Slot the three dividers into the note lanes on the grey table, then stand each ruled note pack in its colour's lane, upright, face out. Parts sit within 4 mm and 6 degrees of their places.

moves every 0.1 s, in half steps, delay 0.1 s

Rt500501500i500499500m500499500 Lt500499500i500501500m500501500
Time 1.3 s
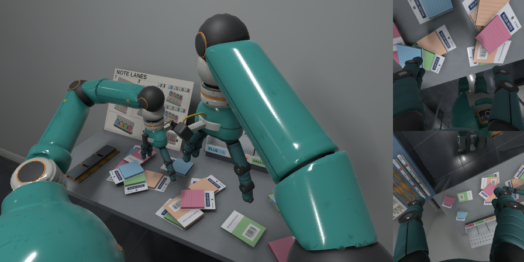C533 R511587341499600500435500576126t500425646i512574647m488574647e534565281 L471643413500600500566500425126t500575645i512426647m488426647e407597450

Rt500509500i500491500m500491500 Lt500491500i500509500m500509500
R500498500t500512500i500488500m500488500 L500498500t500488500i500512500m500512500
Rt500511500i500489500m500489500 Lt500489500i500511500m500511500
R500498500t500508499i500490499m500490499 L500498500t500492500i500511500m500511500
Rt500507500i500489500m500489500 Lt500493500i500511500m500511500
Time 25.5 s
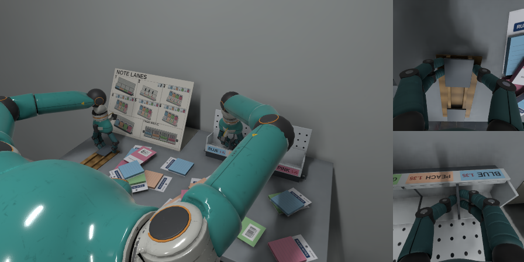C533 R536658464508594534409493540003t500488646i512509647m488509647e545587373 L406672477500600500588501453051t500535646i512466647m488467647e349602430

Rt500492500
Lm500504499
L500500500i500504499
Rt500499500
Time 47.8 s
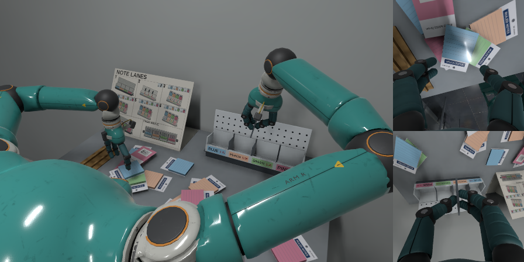C533 R549610419497593536408483536000t500491644i512506646m488506646e569567327 L433656434501600501567499425082t500550646i512451647m488451647e357594434

R594582541492508483500 L502512501502502501500
R580598548
R565604552 L501500498500500500500
R547606553e491548551
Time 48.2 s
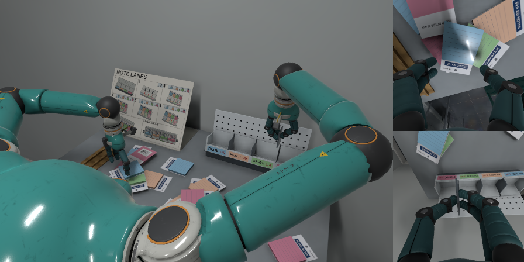C533 R571626427513595529410499543000t500491644i512506646m488506646e568573336 L432660434500600501565501424082t500550646i512451647m488451647e357596434

R531598550
R518576543
R509556530
R504528517
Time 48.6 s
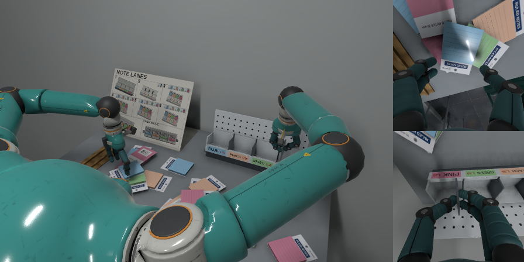C533 R579645438513595529410500543000t500491644i512506646m488506646e566583347 L432660434500600501565501424082t500550646i512451647m488451647e357596434

R501512507
hold
R500502500
hold
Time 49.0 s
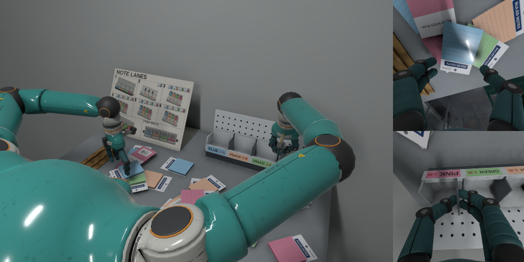C533 R579649440514595529410500543000t500491644i512506646m488506646e565586349 L432660434500600501565501424082t500550646i512451647m488451647e357596434

hold
hold
R496504505501500503500 L497512501
R494508508503500503500 L497524503498502499500
R491512511502500505500 L497530503
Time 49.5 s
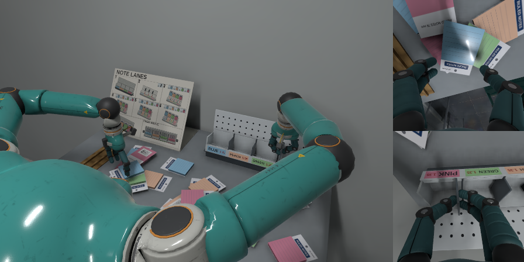C533 R579650440513595530410498543000t500491644i512506646m488506646e565586349 L432662434500600500565500424082t500550646i512451647m488451647e357596434

R491510511502500505500 L499528502
R492508508503500503500 L500524500
R496504505 L500516500
R499500502502500501500 L500510500
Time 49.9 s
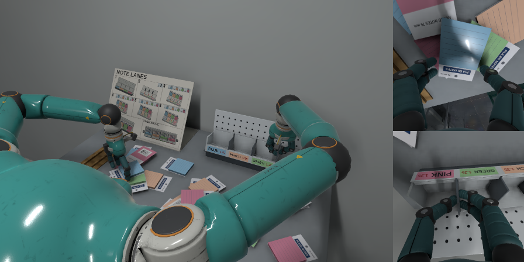C533 R577652442510594532410495543000t500491644i512506646m488506646e565588350 L431668435500600500564500423082t500550646i512451647m488451647e357599434

R499500502 L500506500
L500504500
hold
hold
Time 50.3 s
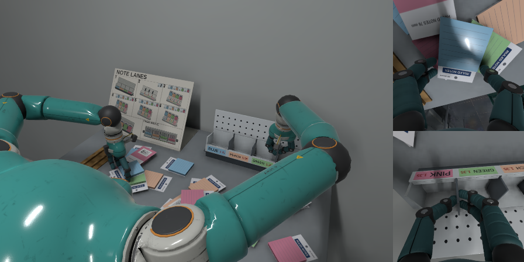C533 R577652443510594532410495543000t500491644i512506646m488506646e565588350 L431669435500600500564500423082t500550646i512451647m488451647e357600434

hold
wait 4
R502500505
R505502509
R504502511i500486494m500484492
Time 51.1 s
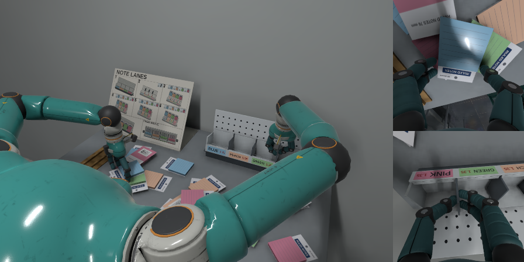C533 R577652443510594532410495543000t500491644i512506646m488506646e564588351 L431669435500600500564500423082t500550646i512451647m488451647e357600433

R502502510
R505502509
R505502509
R505504509
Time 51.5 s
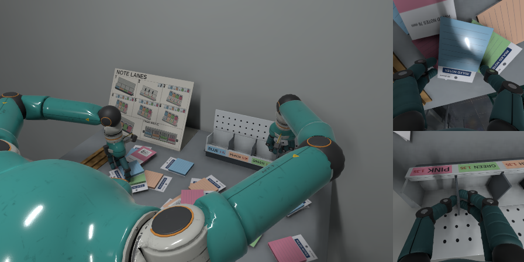C533 R578652445510594532410495543000t500491644i512506646m488506646e563589353 L431669435500600500564500423082t500550646i512451647m488451647e357600433

R500500500
hold
hold
hold
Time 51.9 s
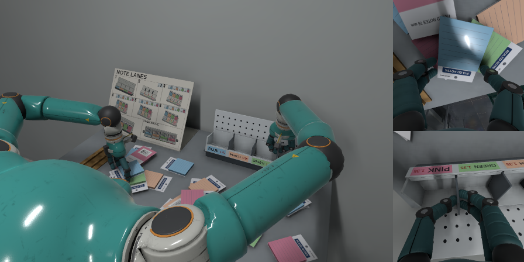C533 R578652445510594532410495543000t500491644i512506646m488506646e563589353 L431669435500600500564500423082t500550646i512451647m488451647e357600434

hold
hold
R500504500
R500506500
R501508498
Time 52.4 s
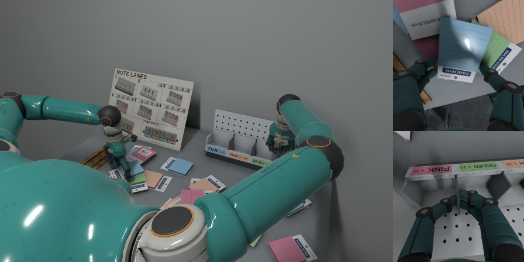C533 R578653445510594532410495543000t500491644i512506646m488506646e563589353 L431669435500600500564500423082t500550646i512451647m488451647e357600434

R501510498
R501512498 L500500500
R498512499
R498512499
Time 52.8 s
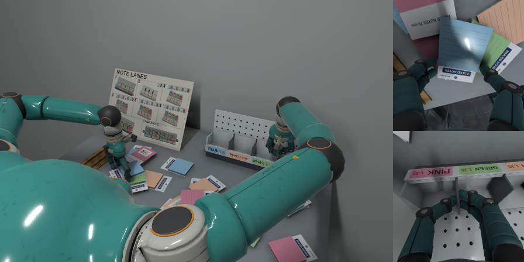C533 R578655445510594532410495543000t500491644i512506646m488506646e563590353 L431669435500600500564500423082t500550646i512451647m488451647e357600434

R500512500
R500510500
R498510499
R499512497 Lt500499500
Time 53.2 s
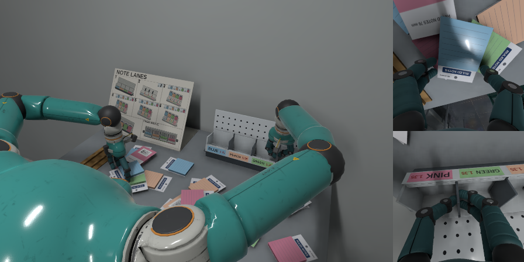C533 R577657444510594532410495543000t500491644i512506646m488506646e564591352 L431669434500600500564500423082t500550646i512451647m488451647e357600433

R501514498
R500512500
R500500500
hold
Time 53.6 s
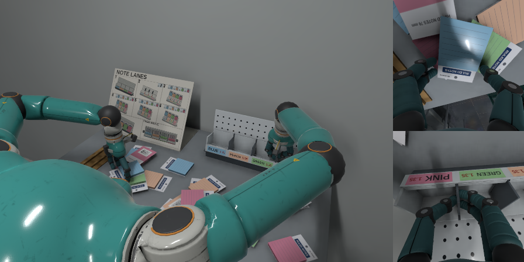C533 R577658444510594533410495543000t500491644i512506646m488506646e564592352 L431669434500600500564500423081t500550646i512451647m488451647e357600433

Lt500501500
hold
hold
hold
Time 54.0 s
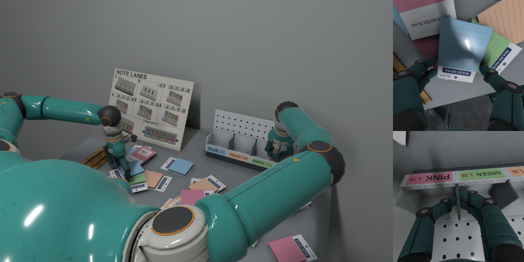C533 R577658444510594532410495543000t500491644i512506646m488506646e564592352 L431669435500600500564500423082t500550646i512451647m488451647e357600434

Rt500515493i500488495m500487494 Lt500497500i500503500m500503500
Rt500506498i500495498m500495498 Lt500488500i500512500m500512500
Rt500499500i500501500m500501500
Rt500498500i500502500m500502500 Li500512500m500512500
Rt500497500i500503500m500503500 Lt500502500i500501500m500501500
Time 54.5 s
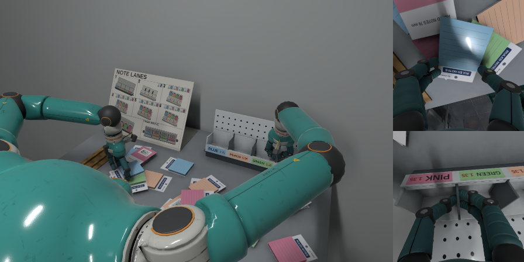C533 R577658444510594532410495543001t500489645i512508647m488508647e564592352 L431669435500600500564500423070t500545646i512457647m488458647e357600433

Rt500496500i500504500m500504500 Lt500497500i500503500m500503500
Rt500488500i500513500m500513500 Lt500492499i500506499m500506499
Rt500480500i500520500m500520500 Lt500489499i500508499m500507499
Rt500475500i500526500m500526500
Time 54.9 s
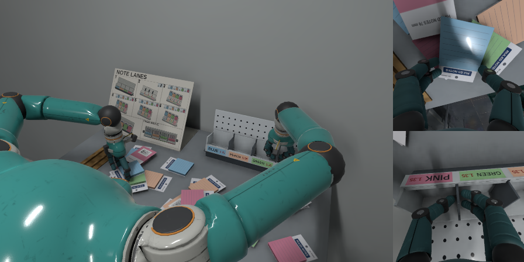C533 R577658444510594532410495543017t500481645i512515646m488515647e564592352 L431669435500600500564500423070t500546645i512458647m488459647e357600434

Rt500472500i500528500m500528500 Lt500488499i500510499m500510499
Ri500522500m500522500 L500500500
Ri500514500
Rt500496500
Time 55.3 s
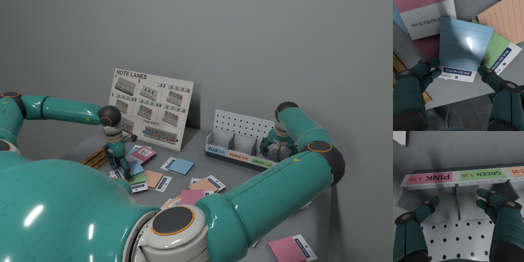C533 R577658444510594532410495543075t500452645i512545647m488545647e564592352 L431669435500600500564500423069t500545645i512458647m488459647e357600434

hold
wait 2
R501494498 L500494500501500498500
R499486493499500502500 L500484500504500495500
R495464481499502502500 L501458503507498490500
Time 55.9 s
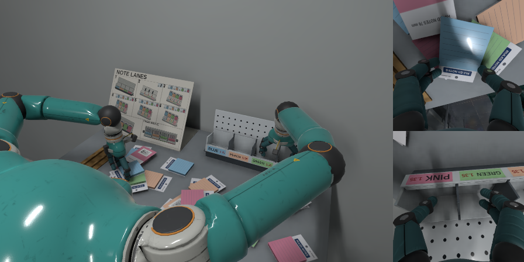C533 R577657444510594532410495543081t500450645i512548647m488548647e564591351 L431668435501600500564500423069t500545645i512458647m488459647e356599433

R495448461498508504500 L506436507504492480500
R494450428494518508500 L518428514491474466500
R494470399493528512500 L532434521475456452500
R495486385490536513500e531468409 L541444526461446448500
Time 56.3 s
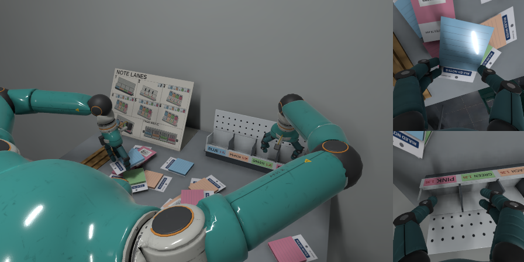C533 R576648435509595530413493549081t500450645i512548647m488548647e568586344 L434656436516599501570489430069t500545645i512458647m488459647e350594430

R496496378487540516500e523470412 L545454526455442448500
R495504380487540516500 L548462525454442450500
R496508378487542514500 L549466523453442452500
R495514380488542512500 L550472521452442455500
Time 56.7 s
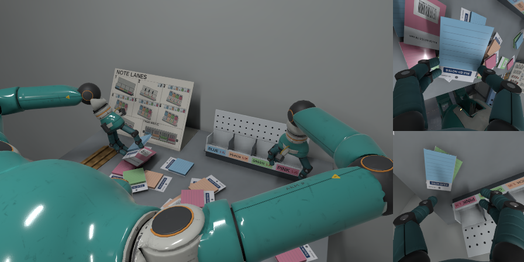C533 R575647409506598520432489572081t500450645i512548647m488548647e574580323 L444645442555583487579444474069t500545645i512458647m488459647e341595425

R497518381486542512500 L552474520453444458500
R498524384486540512500 L553478519455446459500e492520494
R497530385485540509500 L551480518456448457500e495518496
R499538393486538507500 L547482516457450459500e501518498
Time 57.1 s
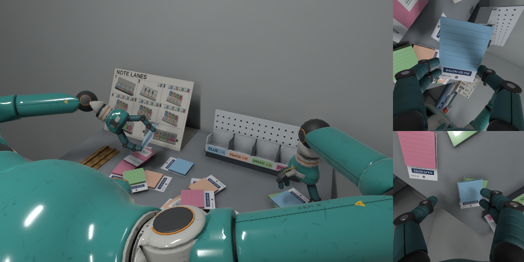C533 R574651382502599510459492591081t500450645i512548647m488548647e574577304 L456639446583555492555422529069t500545645i512458647m488459647e339600423

R498544408489534506500 L546484515461454464500
R498540438492522503500 L536488511473466473500
R499532471 L525492507482478481500
R500524489497502501500 L519492506485484485500
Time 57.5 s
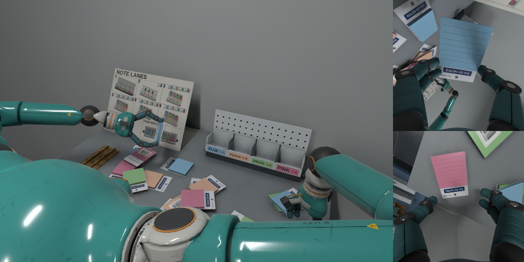C533 R573659362500600501482499598081t500450645i512548647m488548647e572576292 L466635450594532509519426564069t500545645i512458647m488459647e340601424

R501524492499502502500 L520492504485484485500
R501520494500502500500 L527490507484482487500
R502514496500502500500 L536488511482478486500e546468524
R500510500 L546490514481478488500
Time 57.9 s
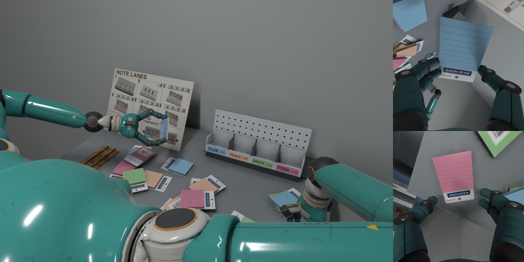C533 R573664360500600501484499599081t500450645i512548647m488548647e572577292 L472632452596521520499434575069t500545645i512458647m488459647e349589430

L554488517484478491500
R500500500 L563484521481470483500
L574484521470458468500
L578488521462452457500
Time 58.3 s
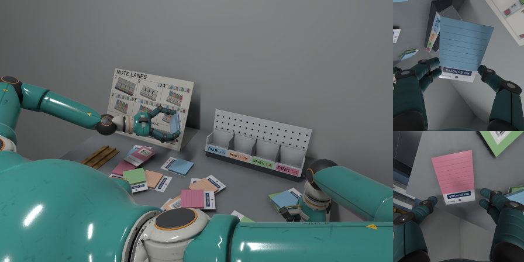C533 R573665360499600500484499599081t500450645i512548647m488548647e573577292 L485629456592514537475448582069t500545645i512458647m488459647e366590436

L582490522457450453500e618568525
L581492524457450453500e625570513
L582494522459450454500e630572497
L582494522461452459500e634564482
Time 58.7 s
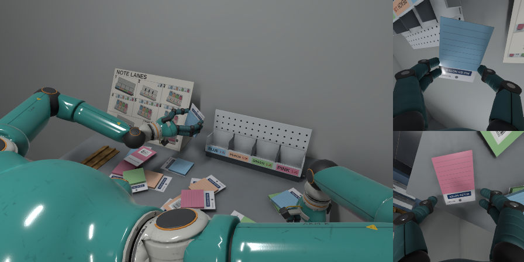C533 R573665360499600500484500599081t500450645i512548647m488548647e573577292 L500627461578502563438483577069t500545645i512458647m488459647e385601440

L581502524465456470500e630548471
L579512528475464483500e623532464
L574520530485472495500
L555524528492480503500
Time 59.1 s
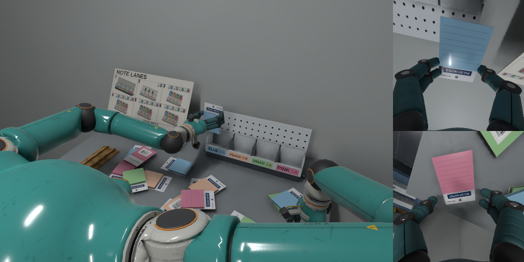C533 R573665360499600500484499599081t500450645i512548647m488548647e573577292 L517628467554505584416516553069t500545645i512458647m488459647e414611434

L537526525497486507500
L520520520499492506500
L509512510500496504500
L502506505
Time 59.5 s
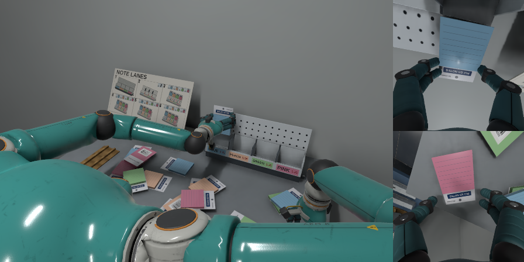C533 R573665360499600501484499599081t500450645i512548647m488548647e573577292 L526633473543510590410514541069t500545645i512458647m488459647e428614427

hold
hold
hold
hold
R498512499500502500500 L503516503503500499500
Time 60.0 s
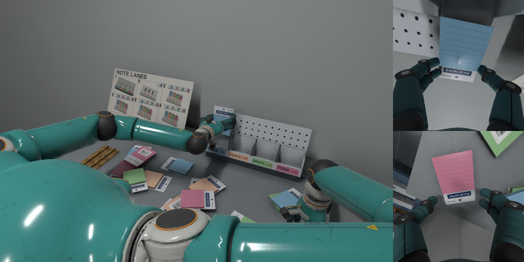C533 R573665360499600501484499599081t500450645i512548647m488548647e573577292 L526634473543510590410513541069t500545645i512458647m488459647e428614427

R498524499 L505536504504502500500
R498530499500502500500 L505552504
R498528499 L502558505
R498524499 L501554503e511524485
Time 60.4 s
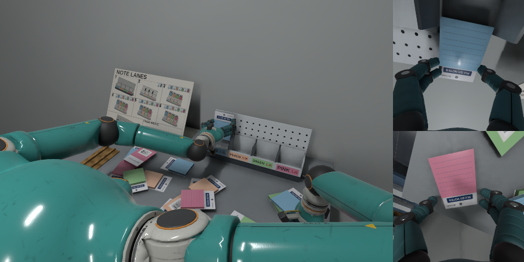C533 R573670360499600500486500599081t500450645i512548647m488548647e573578293 L527642474543509590410512542069t500545645i512458647m488459647e429618426

R498518499 L499542502e509516489
R500512500 L500526500
R500508500 L500518500
R500504500m500501500
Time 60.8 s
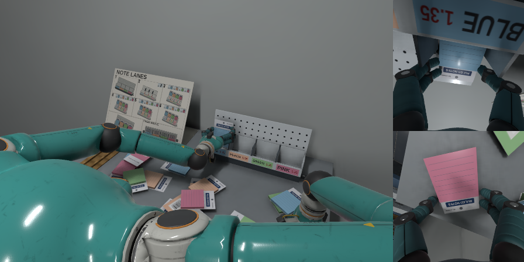C533 R573673360499600501486499599081t500450645i512548647m488548647e574580294 L527650474544508590410512542069t500545645i512458647m488459647e430622423

Ri500501500
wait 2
Rt500505500i500496500m500496500 Lt500491499i500507499m500508499
Rt500512500i500488500m500488500 Lt500497500i500503500m500503500
Lt500501500i500499500m500499500
Rt500510500i500488500m500488500 Lt500502500i500498500m500498500
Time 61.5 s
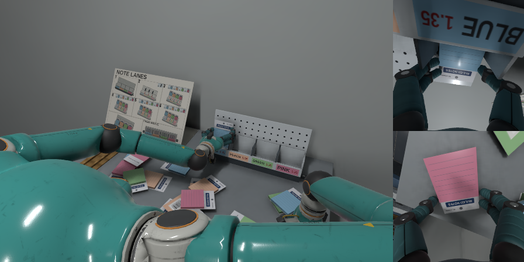C533 R573673360500600501486499599076t500453645i512546647m488546647e574580294 L527651474544508590410512542070t500545645i512457647m488459647e430623423

Rt500498500i500499500m500499500 Lt500503500i500497500m500496500
Rt500503500i500497500m500497500 L500500500t500504500i500496500m500495500
Rt500508500i500494500m500494500 Lt500504500i500495500m500493500
Rt500512499i500492499m500493499 Lt500502500i500497500
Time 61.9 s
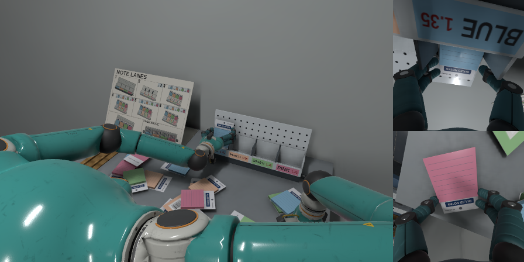C533 R573673360500600501486499599071t500454645i512543647m488541647e574580294 L527651474544509590410512542078t500549645i512454647m488455647e430623423

Li500498500
Rt500512499i500490499m500490499
Rt500512499
Rm500489499
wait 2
R500498500500500500500 L499498497
R500486500503498497500 L496496489
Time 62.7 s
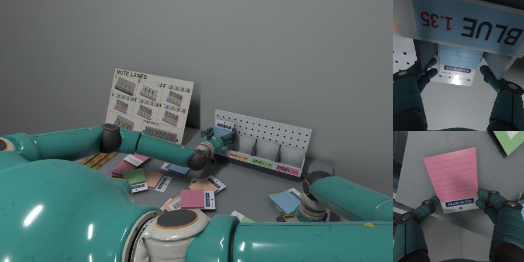C533 R573673360500600501486499599070t500455645i512543646m488541647e574580294 L527651474544508590410512542082t500550645i512451647m488451647e430623423

R499458506513494490500 L488490473
R502430516522490484500 L480482456
R505418544531478468500 L472476440
R509420574539468451500 L467474431e478494515
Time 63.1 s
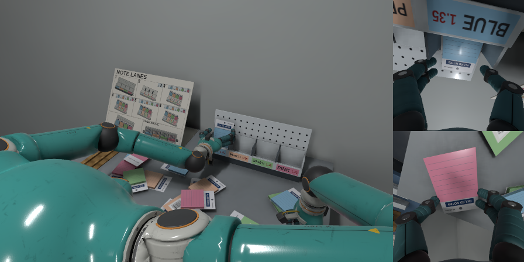C533 R574663363509599513479489597069t500455645i512542647m488541647e571575287 L524648467544508590410513542082t500550645i512451647m488451647e426622425

R513428595544464445500 L469476436e484492513
R516436605545464447500 L475478448e492496508
R516442609543466451500 L485488465e497500503
R519446613542470453500 L494492484
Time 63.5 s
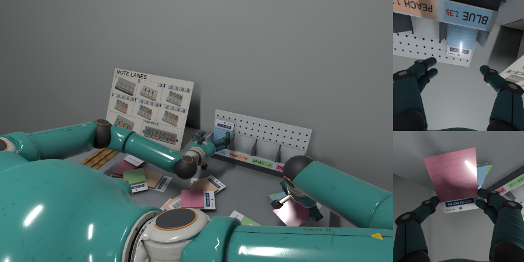C533 R577649382535583544451476584069t500455645i512542647m488541647e571575288 L518643455544509590410513543082t500550645i512451647m488451647e423621427

R521450614541472455500e515522550 L497496497
R523456617541472457500e514526558
R525460618540474458500 L500502500
R527470619537476459500
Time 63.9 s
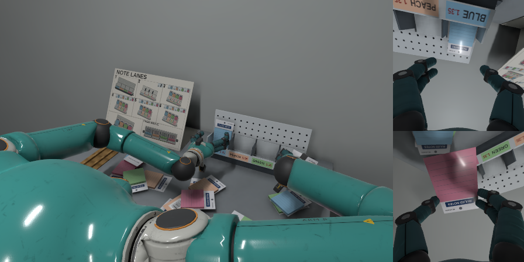C533 R581637408544550574426474562069t500455645i512542647m488541647e574579298 L517642453543508590410513542082t500550645i512451647m488451647e423621427

R529480615534480462500
R529492609530486467500
R527508588518494477500
R521520562509502489500e494540559
